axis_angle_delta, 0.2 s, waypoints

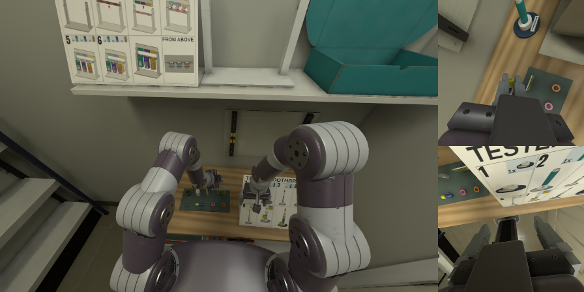R 325 -132 1094, 0 0 -100, 0 -100 0, 94. L 490 23 1009, 51 -42 -75, -86 -20 -47, 13. Base. Camera 24 4 1736, 71 4 -70, 5 -100 0

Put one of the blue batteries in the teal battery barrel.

right position: 0.0 0.0 0.0
left position: 2.4 -4.7 0.9; rotation: -0.99 -0.05 -0.13 11.6; gripper: 0.0
base: 0.0 0.0 0.0
